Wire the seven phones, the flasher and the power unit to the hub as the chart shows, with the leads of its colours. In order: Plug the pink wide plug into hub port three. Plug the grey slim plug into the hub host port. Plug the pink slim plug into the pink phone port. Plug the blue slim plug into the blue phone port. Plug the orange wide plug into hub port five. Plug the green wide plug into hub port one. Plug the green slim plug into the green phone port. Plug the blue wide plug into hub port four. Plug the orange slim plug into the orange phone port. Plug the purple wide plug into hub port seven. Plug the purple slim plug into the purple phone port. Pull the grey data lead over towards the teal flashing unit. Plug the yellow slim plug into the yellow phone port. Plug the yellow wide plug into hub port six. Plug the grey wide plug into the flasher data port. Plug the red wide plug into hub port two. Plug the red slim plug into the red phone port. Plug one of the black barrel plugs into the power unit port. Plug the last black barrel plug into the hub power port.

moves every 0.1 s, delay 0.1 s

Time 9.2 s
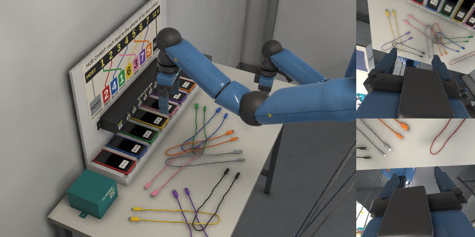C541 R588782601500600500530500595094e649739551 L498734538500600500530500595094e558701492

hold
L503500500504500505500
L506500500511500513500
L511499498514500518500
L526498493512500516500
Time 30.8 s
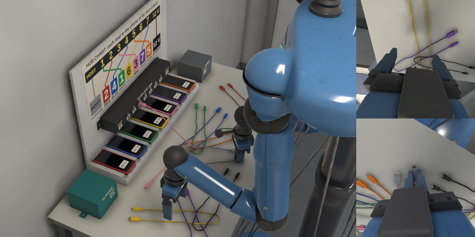C541 R565829565500600500515500401011e642757548 L503806490500600500544500590094e571764452

R500490499
R497483500500497500500
R490476500499493500500
R480473500499486500500
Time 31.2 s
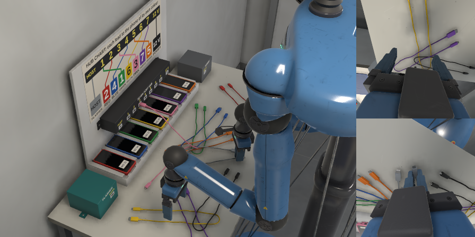C541 R565825565500600500516500401011e642757548 L503806490500600500544500590094e571764452

R470474500500478500500
R462478500500472500500
R457482500500468500500
R455484500500467500500
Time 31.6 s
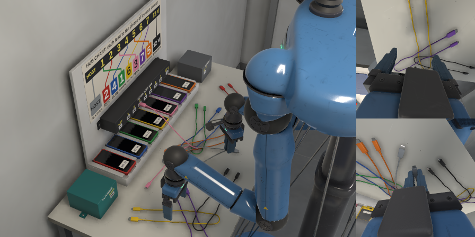C541 R550813565500600500552500415011e626763553 L503806490500600500544500590094e571764452

R454485499500466500500
R454485499500466500500
R454485500500466500500
R454485500500466500500
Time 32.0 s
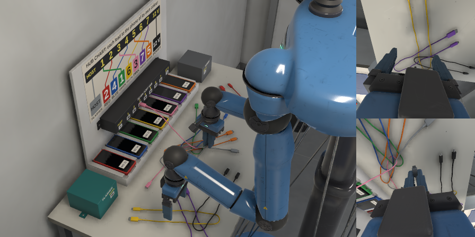C541 R529806564500600500588500452011e604766556 L503806490500600500544500590094e571764452

R454485499500466501500
R453485500501466504500
R452485500501465506500
R454485499500465502500
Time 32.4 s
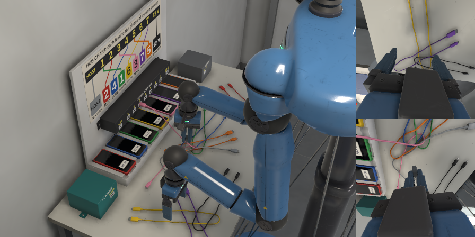C541 R508800564497600501600503504011e584763558 L503806490500600500544500590094e571764452

R456485499500466496500
R455485500501466496500
R454485500501466499500
R455485499500466500500
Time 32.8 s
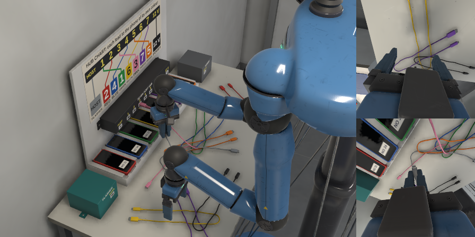C541 R488793564500600500584500554011e562755559 L503806490500600500544500590094e571764452

R456485500500467500500
R459489502500472501500
R464496504500478501500
R472503506500487501500
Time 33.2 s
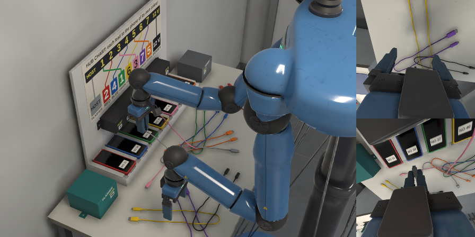C541 R468788564500600500551500586011e545743560 L503806490500600500544500590094e571764452

R479508507500494501500
R486508507
R492505505500500500500
R497503502
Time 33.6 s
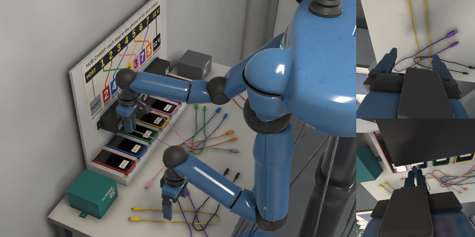C541 R460791567500600500543500590011e539737561 L503806490500600500544500590094e571764452

hold
hold
R497499501
R493499503
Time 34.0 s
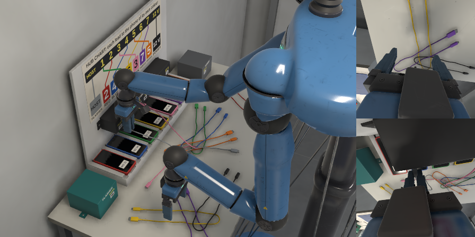C541 R459791567500600500543500590011e538737561 L503806490500600500544500590094e571764452

R492500504
R491500504
R492500504500500501500
R492500504
